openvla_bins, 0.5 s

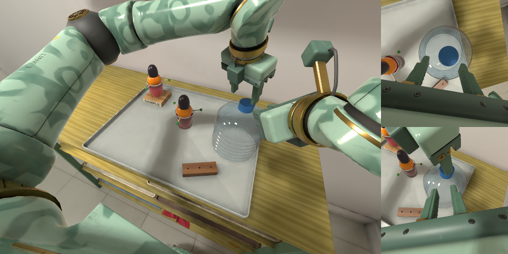R 164 -33 339, -3 -17 99, 94 -33 -2, 24. L 147 -91 418, 25 48 84, 62 59 -52, 58. Base. Head 26 48. Camera 491, 0 -67 -74

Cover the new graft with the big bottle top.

128 128 128 128 128 128 55 136 132 128 128 131 131 135 128 128 128 128 128
